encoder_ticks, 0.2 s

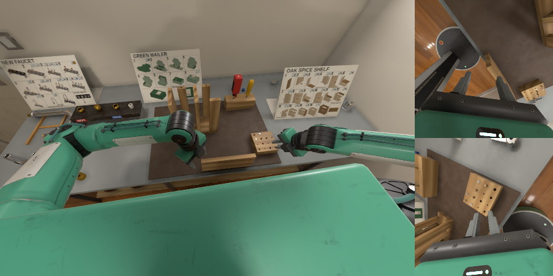R joints 51 93 -87 139 41 -47 -57, 382 -379 145, 43 10 -90, -76 -50 -42, 20. L joints 62 23 -82 128 70 -93 -35, 345 -9 189, -6 -16 -98, 70 -71 7, 60. Torso joints 791. Base. Head -9 58. Camera 122 -13 707, 52 -8 -85, -15 -99 0
2628,3105,1063,3630,2509,1509,1396,20,2758,2307,1120,3506,2839,990,1652,60,791,0,0,2048,1950,2710

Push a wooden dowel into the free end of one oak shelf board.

2599,3117,1052,3619,2385,1540,1254,20,2793,2260,1084,3473,2845,995,1462,60,791,0,0,2048,1951,2710
